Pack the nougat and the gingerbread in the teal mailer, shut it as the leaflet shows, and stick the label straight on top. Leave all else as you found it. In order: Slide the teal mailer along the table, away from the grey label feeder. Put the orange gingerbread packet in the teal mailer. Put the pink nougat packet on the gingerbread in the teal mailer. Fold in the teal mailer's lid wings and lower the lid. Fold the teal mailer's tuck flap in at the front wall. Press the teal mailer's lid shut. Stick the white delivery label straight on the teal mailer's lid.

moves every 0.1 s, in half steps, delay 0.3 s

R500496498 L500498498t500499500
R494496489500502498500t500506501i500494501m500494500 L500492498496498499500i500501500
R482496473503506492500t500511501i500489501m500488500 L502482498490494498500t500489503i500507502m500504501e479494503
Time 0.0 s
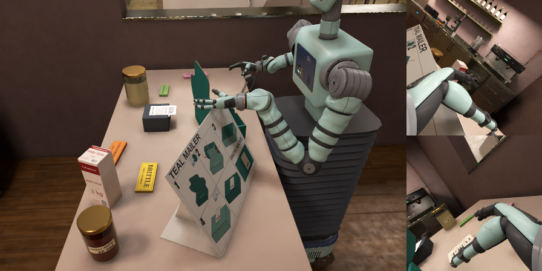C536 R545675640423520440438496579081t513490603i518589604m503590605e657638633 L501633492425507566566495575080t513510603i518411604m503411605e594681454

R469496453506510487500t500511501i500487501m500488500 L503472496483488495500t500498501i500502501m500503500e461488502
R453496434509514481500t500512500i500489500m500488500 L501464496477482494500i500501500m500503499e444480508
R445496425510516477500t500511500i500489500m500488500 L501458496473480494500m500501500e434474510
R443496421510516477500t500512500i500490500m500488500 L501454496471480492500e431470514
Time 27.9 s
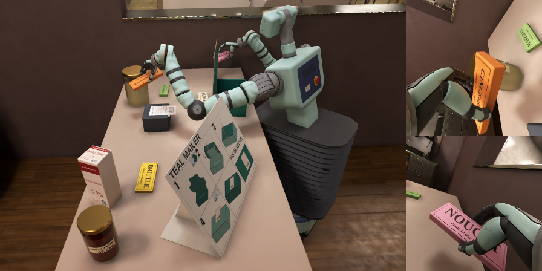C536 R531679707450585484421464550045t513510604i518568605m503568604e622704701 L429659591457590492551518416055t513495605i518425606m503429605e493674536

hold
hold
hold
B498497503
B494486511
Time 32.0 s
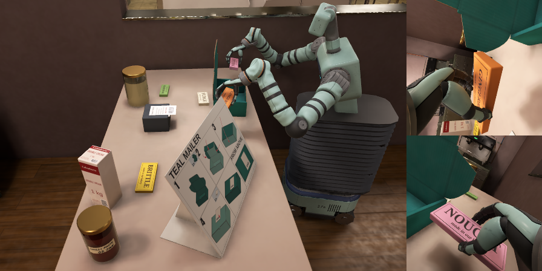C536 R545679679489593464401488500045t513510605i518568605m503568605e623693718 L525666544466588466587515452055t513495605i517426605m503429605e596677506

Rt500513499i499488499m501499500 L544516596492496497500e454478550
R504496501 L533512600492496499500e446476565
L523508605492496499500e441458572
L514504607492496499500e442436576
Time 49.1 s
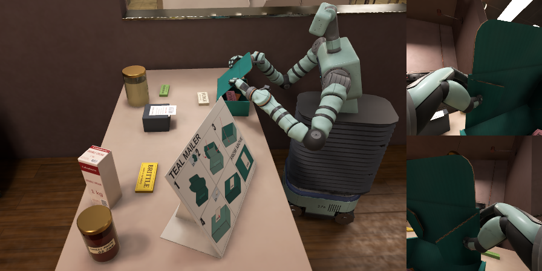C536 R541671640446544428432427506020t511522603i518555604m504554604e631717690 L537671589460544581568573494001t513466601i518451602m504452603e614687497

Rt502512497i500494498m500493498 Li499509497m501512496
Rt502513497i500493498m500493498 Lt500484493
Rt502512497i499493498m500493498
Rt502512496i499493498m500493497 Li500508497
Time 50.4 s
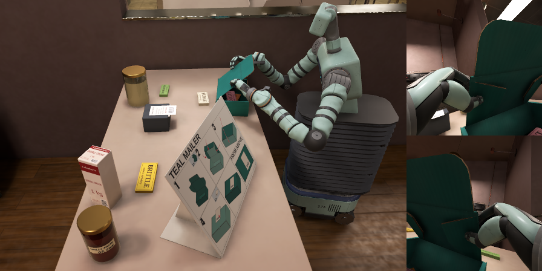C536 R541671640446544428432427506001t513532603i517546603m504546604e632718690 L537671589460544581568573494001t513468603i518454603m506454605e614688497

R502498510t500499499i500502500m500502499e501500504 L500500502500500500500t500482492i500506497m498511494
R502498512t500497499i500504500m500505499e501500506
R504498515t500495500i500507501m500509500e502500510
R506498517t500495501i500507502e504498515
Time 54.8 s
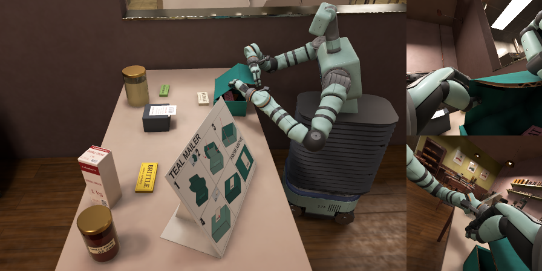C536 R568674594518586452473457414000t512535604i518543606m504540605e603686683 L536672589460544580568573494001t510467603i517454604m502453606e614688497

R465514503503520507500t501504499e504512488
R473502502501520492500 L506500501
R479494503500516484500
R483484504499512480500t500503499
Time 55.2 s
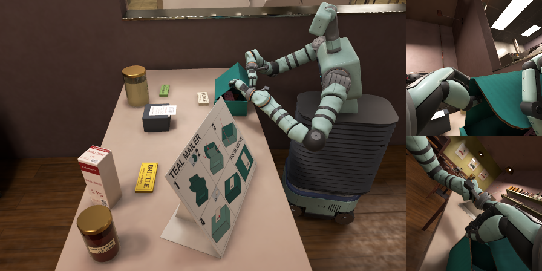C536 R561683594497589454477454414000t512535604i518543606m504540605e606692682 L536671589460544581568573494000t511466603i517453604m503453606e614688497

R486476502499506480500
R488472502498502484500
R490468502500502490500
R491466503
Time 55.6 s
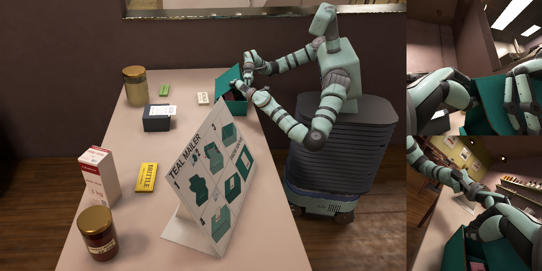C536 R556682594501589454462458418000t512535605i518543606m503540605e605690681 L536671589460544581568573494000t510467603i517454604m503454606e614689497

R495474503
hold
hold
hold
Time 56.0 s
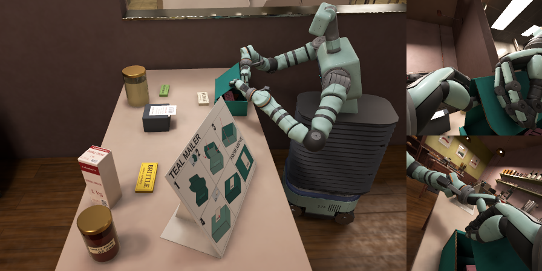C536 R554676594507589454458461418000t512535605i518542606m503540605e602684680 L536671589460544581568573494000t510467603i517454604m503454606e614688497

hold
Lt504479491i500509497m502517490
hold
R500496502t501504499i499497499
hold
hold
Rm500501500
Rt501503499i500498499 Li500509496m502518489
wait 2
Rt501504498i500497499
hold
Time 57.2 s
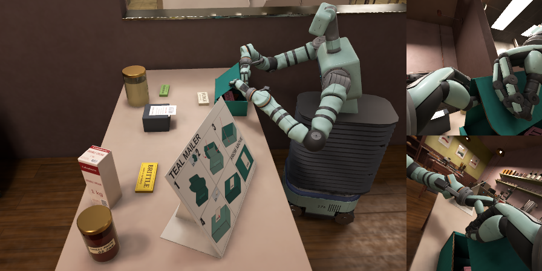C536 R554675594507589454458461418000t512535605i518542605m504540605e601683680 L536671589460544581568573494000t511467604i518454604m503454606e614688497

R500500502500500502500 L506502501500500500500
R502510502500498510500 L512508502501500506500
R504522503501496518500 L518516501500500510500
R508530503501496522500t500504499 L520522501500500514500
R510532502500498524500m500501500 L520526501500500516500
R506530501503498523500 L518526501500500514500
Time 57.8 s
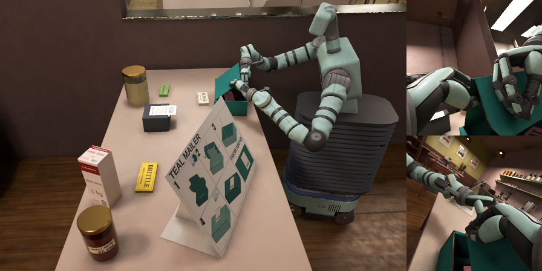C536 R554677594504589454460460418000t512535604i518542605m504540605e602684680 L537672589459542581566575494000t511467604i518454604m502454606e615691498

R504522503501498518500 L514522500500500510500t504481491m502520488
R502508502500498510500 L510514502
hold
hold
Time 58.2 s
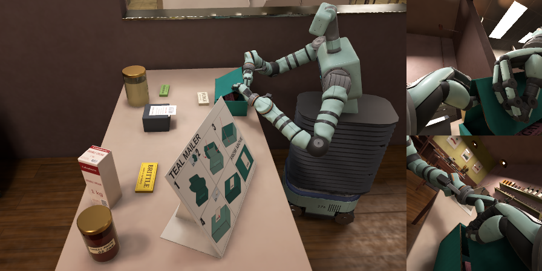C536 R555684595490589455469454416000t512535604i518542605m504540605e606692681 L540676589454537581556582494000t510467604i518454604m502453606e621700501

R504494501 L508510501500500500500
R508494501500502498500 L510516502500502502500
R518488501500508498500
R526476504502514498500
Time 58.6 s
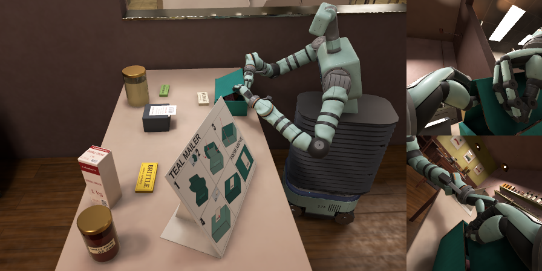C536 R555686595486588456472453416000t512535604i518542605m504540605e607694681 L540678589453536581554584495000t511467603i518454604m504453606e622702502

R514448516504520499500e488480510 Lt505479491i499507497m501520487
R495422530504522499500e478456513 Lt504483493i499504498m500515491
R474420540505524497500e473442516 L504500501t501494498i500501499m500505497
R457436544505524497500 Lt500500499i500499500m500499500
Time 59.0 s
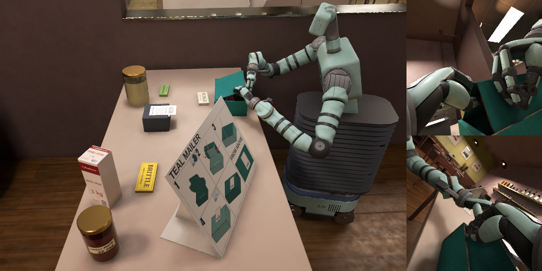C536 R559684595484589457467455417000t512535604i518542605m504541605e607694683 L541680589453535581553585494001t510468604i518456603m504454606e624703502

R447480541504524499500 Lt500501500i500498501m499498501
R447518532504524499500 L500498498t500501500i500498500m500498500
R469530520504520499500 Lt500501500i500498500m500498500
R497524506502516500500 L501498496t501504499i501494500m500494499
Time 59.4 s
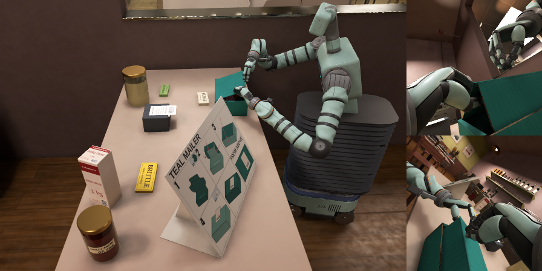C536 R553669603479591464452458423000t512535604i518542605m504541605e602683686 L541680589453535581553585494003t511469604i518455603m504453606e624703502

R508512501 L501498492t502507500i500488501m500490499
L502498490t503507500i500487501m500490498
L502498488t503506500i499493501m500495499
Rt501504498i499496498m500498499 L502498486t503504500i499500500m499500500
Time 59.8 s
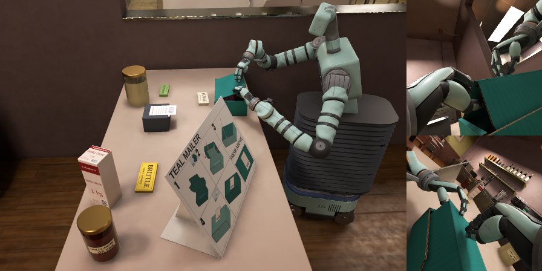C536 R545674607475592470440461430000t512535604i518542605m504541605e603684687 L541680588453535581554584494012t510474604i518451604m504448606e624702501

Rt502512495i499491496m500495498 L503496482m500502501
Rt502514493i499490495m500494497 L501494478t500498500
Rt501506498i499496499m500498499 L499490467i500501500m500501500
R504498501t501500500i499500500m501500500 L492488456500498502500i500502500m500503499
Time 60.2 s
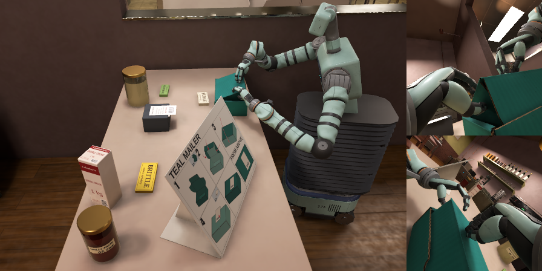C536 R546674607474592470440461431000t512536604i518542605m504542605e603685687 L541681585453535581554584494029t513482604i518440605m504440605e626701499

R508510501m501500500 L469492451495494503500t499496500i500504500m500505499
R512524500m500499500 L440498454489490504500t500496500m500504500
R512530502t500501499 L418502467483486507500t500496500i500503500
R512532502 L406508480481482507500t500500501i500499500m500499500
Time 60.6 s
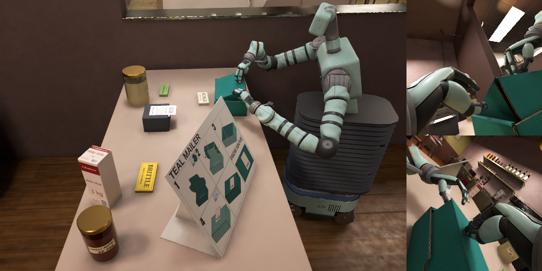C536 R546674607474592470440461431000t512537603i519542606m503541605e603685687 L540679577453535581553584494025t513480604i517442605m504443605e628697495

R512530502m500499499 L401510485481480507500t500494498i500504499m500502499
R510528502 L401510487478480509500t500499500i500501500m500501500
R508526501 L401508487478482509500t500494499i500503500
R506518501 L401508487479482507500t501486496i500507498m500504499
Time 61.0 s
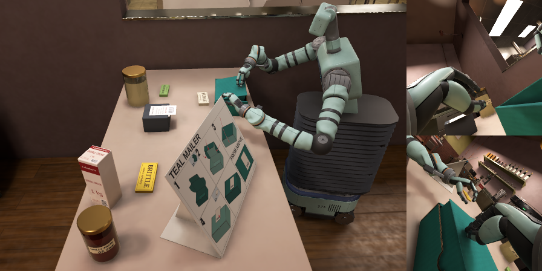C536 R548681607474592470440461431000t511536603i519541605m503541605e606690688 L522681569444541572550586490018t513476604i517446605m504446605e619691496

R504490503i500501500 L401510487479480507500t500501501i500500501m500500501
R498462510 L401510489481480507500m500499501
R482456538e490474515 L402512493483484507500i500496501m500498501
R467462570e495476530 L407514498485486506500m500499500
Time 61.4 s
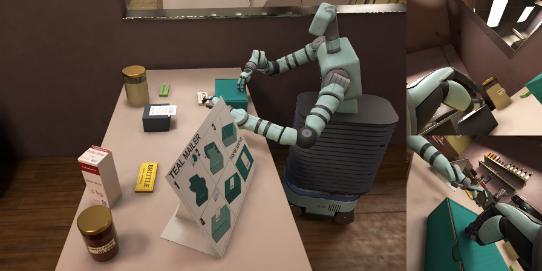C536 R549687607474592470440461431000t511535603i518540605m503541605e608694689 L499684565433547557547587483008t513470603i517450604m504448605e605688504

R458472587i501501500e500478538 L428514507
R454478592e502480539 L455510513496496501500
R456478590t500502499e501480533 L480504511
R459480583
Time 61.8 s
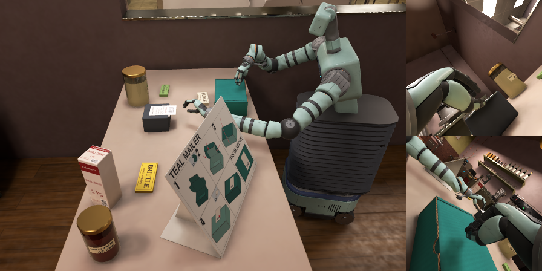C536 R545680615474592470440461430000t511535603i518540605m503541605e607689693 L477688562424550542544587478014t513474605i517448605m504447606e590685518

R468484564
R479488545
R490494525
hold
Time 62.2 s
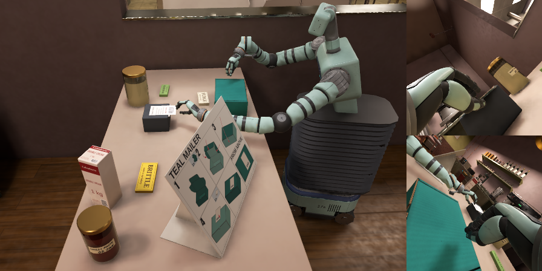C536 R534676634475592470440461430000t511535603i519540605m503541605e607685701 L470690563423550540544587477015t513474605i517447605m504447605e585684525

hold
hold
hold
hold
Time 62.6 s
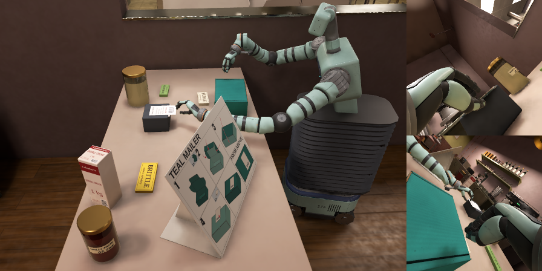C536 R531675641474592470440461431000t511535603i519540605m503541605e607683703 L470690563423550540544587477015t513474605i517447605m504447605e585684525

L506494503
hold
L504494503
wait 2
L495496503
L485498504
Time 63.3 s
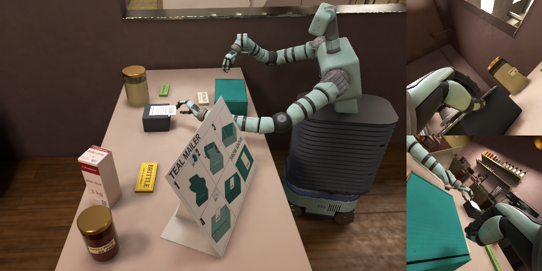C536 R531675640474592470440461431000t511535603i519540605m503541605e607683703 L470690564423550540544587477015t513474605i517447605m504447605e585684525

L481498505
L481496507
L483496506
L489496504
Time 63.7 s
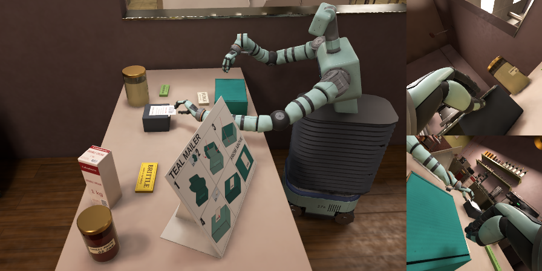C536 R531675640474592470440461431000t511535603i519540605m503541605e607683703 L468690564423550540544587477015t513474605i517447605m504447605e583683527

hold
L504496503
hold
Lt500493500i500504500m500505500
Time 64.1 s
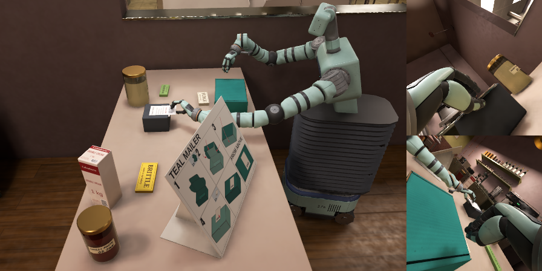C536 R531675641474592470440461431000t511535603i519540605m503541605e607683703 L463690565423550540544587477015t513474605i517447605m504447605e579679535

hold
L506494501t500493500i500504500m500505500
Lt500494500i500505500m500506500
Ri500501500 Lt500495500i500505500m500506500
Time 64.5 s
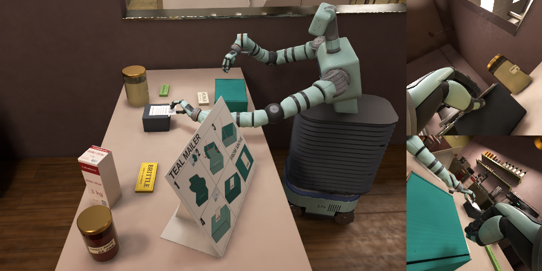C536 R531675640474592470440461431000t511535603i519540605m503541605e607683703 L463690565423550540544587477010t513472605i517449605m504449606e579679535

Rt501503499 Lt500497499i500505500m500502499
Lt500495498i500502499m500502498
Lt500493497m500503498
hold
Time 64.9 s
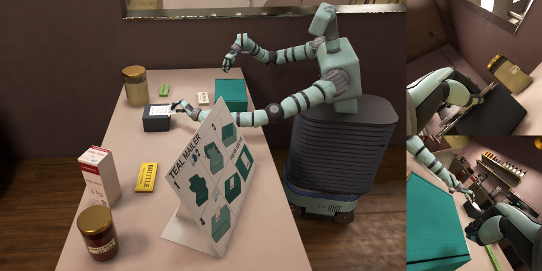C536 R531675640474592470440461431000t511535603i519540605m503541605e607683703 L463690565423550540544587477001t513467606i518453606m503454607e579679535

Lt500495499i500503499
Rt500502499 L506496501m500503499
hold
hold
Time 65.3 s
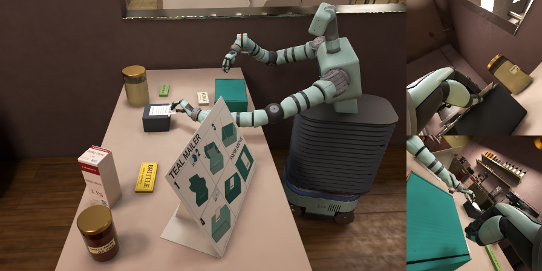C536 R531675641474592470440461431000t511535603i519540605m503541605e607683703 L463690565423550540544587477000t513465604i518453605m503453606e579679535

L506484501
L506466501
L504446503500500498500
L502428500502500498500
L502414500504498499500
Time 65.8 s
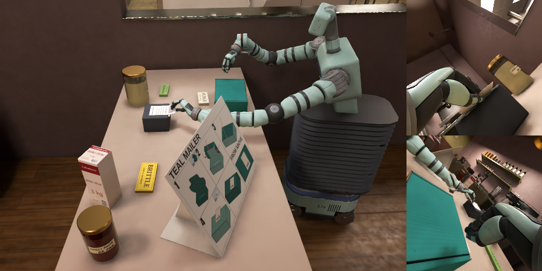C536 R531675641474592470440461431000t511534603i519540605m503541605e607683703 L463689565423550540544587477000t513465605i518453606m503454606e579678535

L502410502506498499500
L509410509507500497500
L522416517507500497500
L551442534507498497500
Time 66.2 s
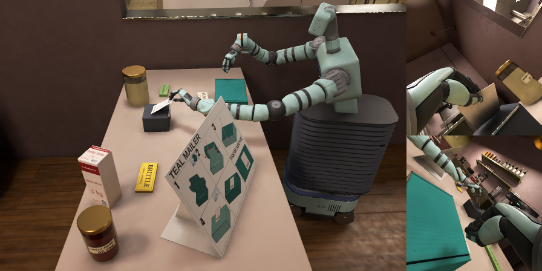C536 R531675640474592470440461431000t511534603i519540605m503541605e607683703 L462673565423550540546586479000t512464605i518454605m503455605e578671530

L579472552505498497500
L592488559504500499500e531520454
L592494559506500499500e528520464
L592494561507500497500e520520475
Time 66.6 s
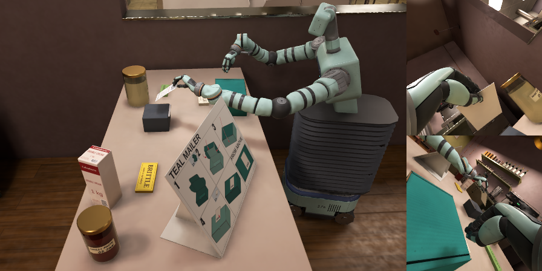C536 R531675640474592470440461431000t511534603i519540605m503541605e607683703 L470659570424550542548586484000t512464605i518454605m503455605e581664522

L592496561505500497500e517522484
L592496561504500499500e511520492
L592494561506500499500e506522499
L592496561505500497500e501526508
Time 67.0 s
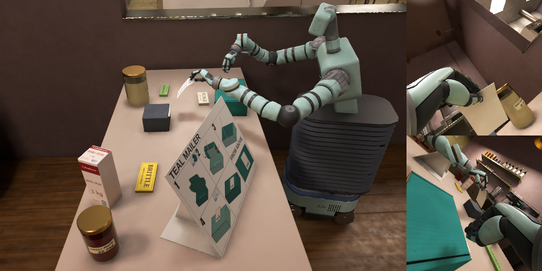C536 R531675640474592470440461431000t511534603i519540605m503541605e607683703 L490658583425550543550586488000t512464605i518454605m503455605e587667512

L590494560505500497500e495526517
L590496560507500497500t502496499i500503499e492530523
L590496560505500497500
L588496558504500499500
